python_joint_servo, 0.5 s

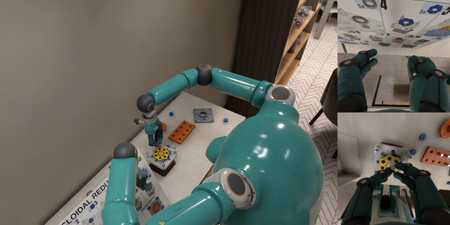R joints 100 24 -74 81 95 -96 152, 433 37 156, -10 -9 -99, 26 -96 6, 3, tips 0 -11 145, 12 11 147, -12 6 146. L joints 130 102 -115 134 -74 79 -40, 313 322 219, -1 0 -100, 0 -100 0, 73, tips 0 46 146, 12 -44 147, -12 -45 147. Torso joints 473. Base. Camera -83 642 1082, 43 -59 -69, -82 -58 -2
right.servo_j([1.745, 0.415, -1.288, 1.407, 1.662, -1.670, 2.660])
right.gripper.move(0.003)
right.move_thumb(0.000, -0.011, 0.145)
right.move_index(0.012, 0.011, 0.147)
right.move_middle(-0.012, 0.006, 0.146)
left.servo_j([2.273, 1.780, -2.012, 2.331, -1.285, 1.376, -0.695])
left.gripper.move(0.073)
left.move_thumb(0.000, 0.046, 0.146)
left.move_index(0.012, -0.044, 0.147)
left.move_middle(-0.012, -0.045, 0.147)
torso.move(0.473)
base.move(0.000, 0.000, 0.000)

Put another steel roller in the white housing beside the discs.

right.servo_j([1.745, 0.312, -1.309, 1.290, 1.641, -1.644, 2.634])
right.gripper.move(0.000)
right.move_thumb(0.000, -0.009, 0.144)
right.move_index(0.012, 0.007, 0.145)
right.move_middle(-0.012, 0.005, 0.146)
left.servo_j([2.272, 1.781, -2.013, 2.331, -1.285, 1.375, -0.697])
left.move_index(0.012, -0.045, 0.147)
left.move_middle(-0.012, -0.044, 0.147)
